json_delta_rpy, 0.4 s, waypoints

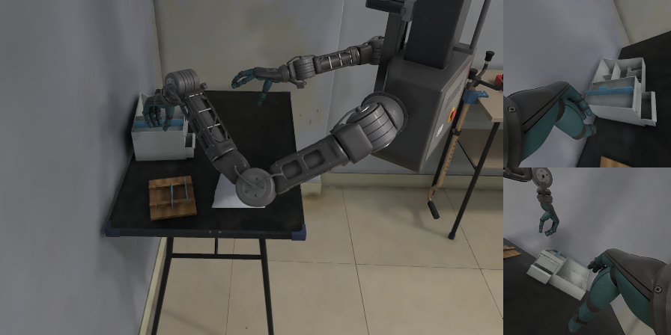R 585 17 927, 46 44 -77, 61 48 63, 96, tips 15 -12 123, 21 106 124, 4 106 125, -13 107 122. L 648 389 962, 9 6 -99, -99 14 -9, 18, tips 15 -30 125, 21 -63 126, 5 -63 125, -13 -64 122. Base. Camera -271 1228 1737, 45 -65 -61, -82 -58 2

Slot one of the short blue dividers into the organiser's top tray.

{"right": {"position": {"x": 0.0, "y": -0.1, "z": 0.0}}, "left": {"position": {"x": -48.7, "y": 37.7, "z": -5.7}, "rotation": {"roll": 0.0, "pitch": 0.5, "yaw": 25.5}, "thumb": {"thumb_x": -0.1, "thumb_y": 0.0, "thumb_z": 0.0}, "index": {"index_x": 0.0, "index_y": 0.1, "index_z": 0.0}, "middle": {"middle_x": 0.0, "middle_y": 0.1, "middle_z": 0.2}, "ring": {"ring_x": 0.0, "ring_y": -0.1, "ring_z": 0.0}}, "base": {"forward": -0.2, "left": 0.2, "turn_left": 0.0}}
